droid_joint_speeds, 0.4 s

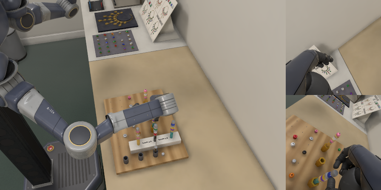R joints 40 76 -84 53 113 -76 -76, 574 -210 148, -2 3 -100, 13 99 2, 11, tips 18 28 107, 18 65 108, 7 43 74, -10 40 66, -22 39 59. L joints 47 76 -28 93 51 -115 13, 505 338 417, 0 0 -100, -100 0 0, 96, tips 15 12 123, 21 -106 124, 4 -106 125, -13 -107 122, -28 -104 102. Torso joints 627. Base. Camera 390 -814 974, 15 65 -74, 97 -23 -1

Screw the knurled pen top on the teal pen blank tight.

[-0.91, 0.18, -0.03, -1.40, 0.03, -1.12, -1.75, 0.88, 0.000, 0.000, 0.000, 0.000, 0.000, 0.000, 0.000, 0.000, 0.000, 0.000, 0.000, 0.000, 0.000, 0.000, 0.000, 0.00, 0.00, 0.00, 0.01, 0.00, -0.01, 0.01, 0.00, 0.000, 0.000, 0.000, 0.000, 0.000, 0.000, 0.000, 0.000, 0.000, 0.000, 0.000, 0.000, 0.000, 0.000, 0.000, -0.001, 0.000, 0.000, 0.000]
